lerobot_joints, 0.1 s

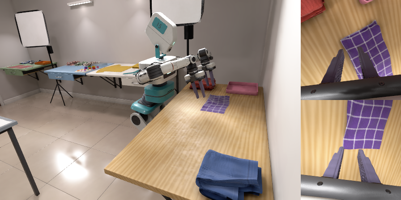R joints 114 39 -95 115 -85 85 -16, 451 -129 881, 30 3 -95, 95 4 30, 35. L joints 98 38 -75 116 -91 103 159, 436 137 884, 26 2 -96, 95 -15 26, 35. Torso joints 188. Base. Camera 862 -1292 1369, -54 75 -38, 83 56 -8
{"right_j1.pos": 113.9, "right_j2.pos": 39.3, "right_j3.pos": -94.9, "right_j4.pos": 115.5, "right_j5.pos": -85.4, "right_j6.pos": 85.4, "right_j7.pos": -16.4, "right_grip.pos": 28, "left_j1.pos": 97.9, "left_j2.pos": 37.7, "left_j3.pos": -75.2, "left_j4.pos": 116.1, "left_j5.pos": -90.9, "left_j6.pos": 102.7, "left_j7.pos": 158.7, "left_grip.pos": 27, "t1.pos": 188.1, "forward.pos": 0.0, "left.pos": 0.0, "turn_left.pos": 0.0}

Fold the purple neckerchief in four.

{"right_j1.pos": 114.1, "right_j2.pos": 38.4, "right_j3.pos": -94.7, "right_j4.pos": 113.9, "right_j5.pos": -84.6, "right_j6.pos": 85.4, "right_j7.pos": -10.2, "right_grip.pos": 30, "left_j1.pos": 100.8, "left_j2.pos": 35.7, "left_j3.pos": -78.4, "left_j4.pos": 105.4, "left_j5.pos": -86.1, "left_j6.pos": 101.3, "left_j7.pos": 145.5, "left_grip.pos": 30, "t1.pos": 187.7, "forward.pos": 0.0, "left.pos": 0.1, "turn_left.pos": 0.0}
